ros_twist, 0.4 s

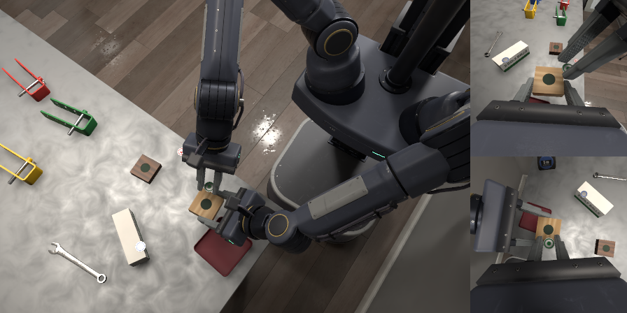R 530 -237 169, 43 14 -89, 29 -96 -1, 23. L 557 -213 124, 6 -79 -62, -100 -7 0, 60. Camera 714 -42 942, -33 -22 -92, -55 84 0

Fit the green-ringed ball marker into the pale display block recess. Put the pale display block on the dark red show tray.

right_twist: {linear: {x: 0.012, y: 0.006, z: -0.007}, angular: {x: 0.00, y: -0.02, z: 0.01}}
right_gripper: {position: 0.019}
left_twist: {linear: {x: -0.001, y: 0.000, z: 0.001}, angular: {x: 0.00, y: 0.00, z: 0.00}}
left_gripper: {position: 0.050}
